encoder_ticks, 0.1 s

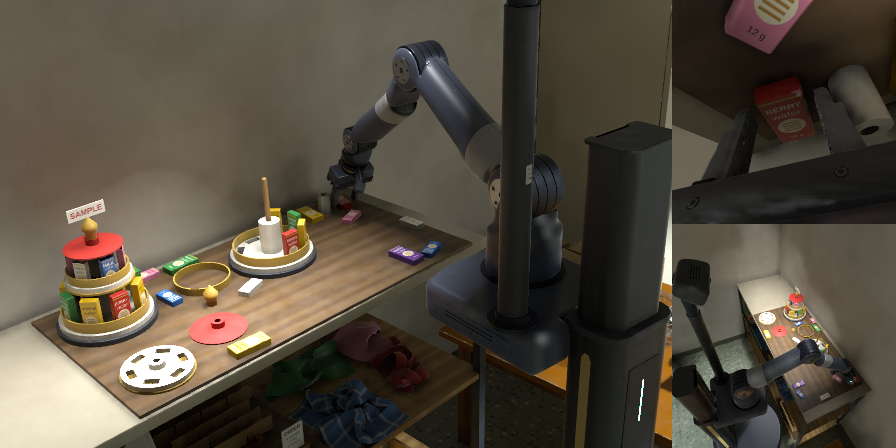R joints 4 66 60 -4 26 7, 738 -48 35, 47 -6 -88, 13 99 0, 50. Torso joints 588. Base. Camera -925 1080 890, 76 -50 -42, -57 -82 -6
2088,2802,2733,2004,2339,2130,50,588,0,0,2048

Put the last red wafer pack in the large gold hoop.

2089,2813,2729,2003,2331,2130,50,588,0,0,2048
